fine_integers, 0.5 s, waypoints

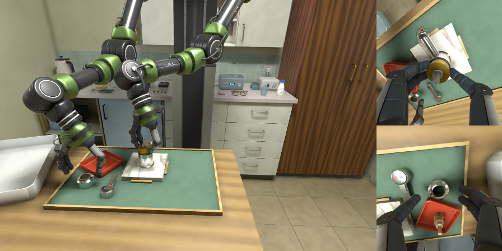R 609 -323 950, 0 -6 -100, 0 -100 6, 74, tips 0 -46 145, 12 45 147, -12 45 147. L 518 -152 979, -7 -9 -99, 56 82 -11, 33, tips 0 25 144, 12 -25 146, -12 -26 146. Base. Camera 1117 3 1343, -90 -2 -43, -3 100 2
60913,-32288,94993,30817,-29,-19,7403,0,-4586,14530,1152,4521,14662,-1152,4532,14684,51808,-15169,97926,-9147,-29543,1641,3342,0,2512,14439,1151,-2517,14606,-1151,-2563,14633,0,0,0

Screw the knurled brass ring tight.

60927,-32297,94979,30817,-29,-21,7457,0,-4615,14530,1151,4571,14637,-1151,4521,14692,51971,-15398,97819,-23570,-19412,1038,1862,0,-686,12895,1152,-25,13700,-1151,73,13642,-1,0,1
